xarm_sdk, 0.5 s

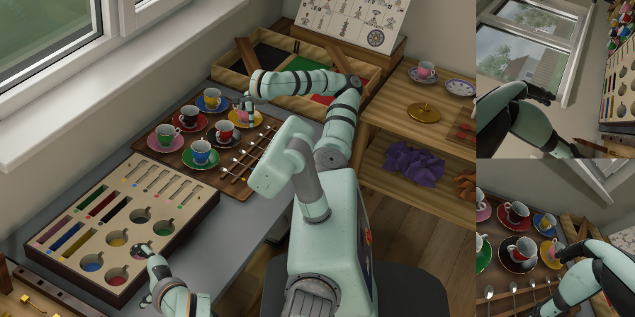R 353 -469 183, 0 0 -100, 31 -95 0, 81, tips 13 -10 103, 20 89 104, 6 90 105. L 470 310 331, 58 -26 -77, -30 81 -50, 81, tips 13 10 103, 18 -89 104, 3 -90 105. Camera 241 1026 1259, 7 -77 -64, -99 -15 7
right.set_servo_cartesian([352.9, -468.7, 182.7, -179.8, -0.1, 17.8])
right.set_gripper_position(850)
right.move_thumb(12.7, -10.4, 103.3)
right.move_index(19.8, 88.9, 104.3)
right.move_middle(5.6, 89.6, 105.3)
left.set_servo_cartesian([469.6, 309.8, 330.6, -146.8, 23.2, -144.9])
left.set_gripper_position(850)
left.move_thumb(12.7, 10.4, 103.3)
left.move_index(17.8, -89.1, 104.2)
left.move_middle(3.4, -89.6, 105.2)

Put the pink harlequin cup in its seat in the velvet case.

right.set_servo_cartesian([367.4, -512.2, 171.3, -179.8, -0.1, 34.4])
right.set_gripper_position(803)
right.move_thumb(12.8, -6.2, 104.0)
right.move_index(19.8, 84.6, 105.2)
right.move_middle(5.5, 84.2, 105.3)
left.set_servo_cartesian([470.3, 309.7, 329.6, -146.9, 23.1, -145.0])
left.move_thumb(12.7, 10.3, 103.3)
left.move_index(17.8, -89.0, 104.3)
left.move_middle(3.4, -89.5, 105.3)
